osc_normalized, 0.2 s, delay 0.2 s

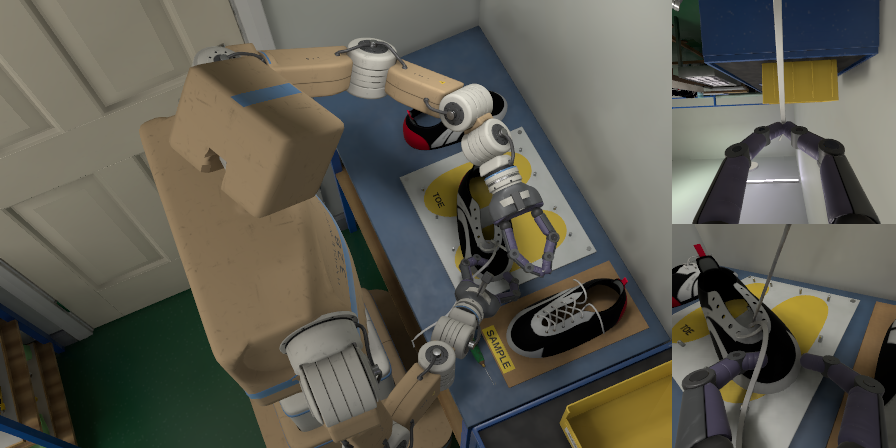R 411 -49 35, 70 55 -46, 56 -82 -12, 33, tips 0 -25 130, 0 25 131. L 415 -174 323, -1 -95 -30, 100 -1 0, 0, tips 0 5 147, 0 -7 147. Base. Camera 51 -580 1660, 5 43 -90, 92 -37 -12

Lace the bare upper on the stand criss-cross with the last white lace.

[0.000, 0.000, 0.000, 0.000, 0.000, 0.000, 0.46, 0.000, 0.000, 0.000, 0.000, 0.000, 0.000, 0.000, 0.008, -0.015, 0.000, 0.000, 0.000, 1.00, 0.000, 0.000, 0.000, 0.000, 0.000, 0.000, 0.000, 0.000, 0.000]
